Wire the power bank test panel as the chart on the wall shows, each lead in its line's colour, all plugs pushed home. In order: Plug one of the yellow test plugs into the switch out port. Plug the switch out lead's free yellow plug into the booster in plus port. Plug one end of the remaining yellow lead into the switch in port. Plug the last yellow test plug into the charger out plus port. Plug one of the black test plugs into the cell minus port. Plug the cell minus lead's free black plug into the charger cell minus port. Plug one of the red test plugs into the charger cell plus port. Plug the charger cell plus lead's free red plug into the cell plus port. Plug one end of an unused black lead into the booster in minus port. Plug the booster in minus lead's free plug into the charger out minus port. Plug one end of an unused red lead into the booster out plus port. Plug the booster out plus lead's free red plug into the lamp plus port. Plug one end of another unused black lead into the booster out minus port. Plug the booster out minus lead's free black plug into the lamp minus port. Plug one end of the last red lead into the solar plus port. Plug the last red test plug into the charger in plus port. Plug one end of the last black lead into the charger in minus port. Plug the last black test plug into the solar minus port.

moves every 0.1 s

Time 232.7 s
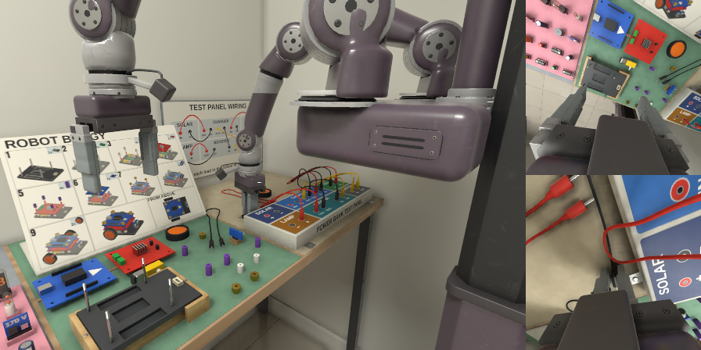C515 R494589451500600500560500420016e525471442 L449536360500600500547500588094e490421357

R501500500500500500497
hold
R501499500500500500497
hold
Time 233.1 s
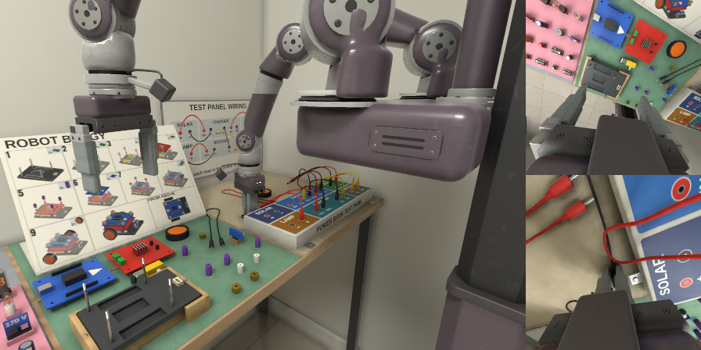C515 R494589451500600500560500420011e525471442 L449536360500600500547500588094e490422357

R501498500
R501494500
R501490500500498501500
R501488500501486502496
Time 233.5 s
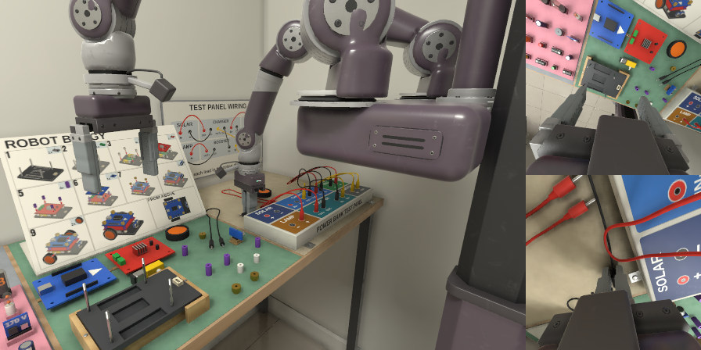C515 R494587451500600500561500421011e525469441 L449536360500600500547500588094e490422357

R500488500501473503509
R500488500502465503500
R499488500502463503500
R497489498503463503500
